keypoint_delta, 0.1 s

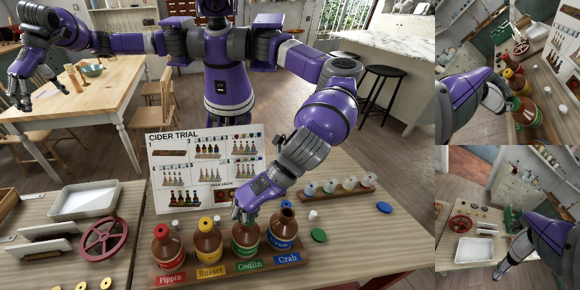R -518 234 539, 0 100 0, -36 0 -93, 96, tips 15 -12 123, 21 106 124, 4 106 125, -13 107 122. L 61 445 277, 0 100 0, 94 1 33, 11, tips 15 -35 124, 23 -61 125, 6 -61 125, -10 -40 66. Base. Camera 643, -2 62 78, 100 4 0

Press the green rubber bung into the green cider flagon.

R500500498t500500500 L502501500509500505492500499t499507502i500497501m500499501r500500501
